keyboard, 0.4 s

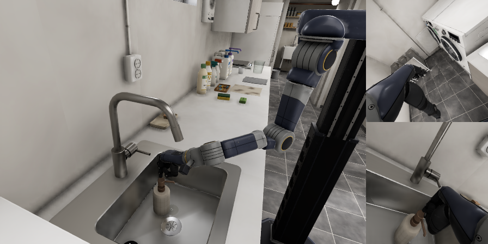R -57 521 573, -34 94 7, -77 -33 55, 0, tips 21 44 81, 17 47 124, 6 44 75, -10 40 66, -23 39 60. L 484 133 251, 0 100 0, 38 0 93, 96, tips 15 12 123, 21 -106 124, 4 -106 125, -13 -107 122, -28 -104 102. Camera 705, 2 46 89, 100 -4 0

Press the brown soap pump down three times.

R> d48 r38 s12 i1 j2
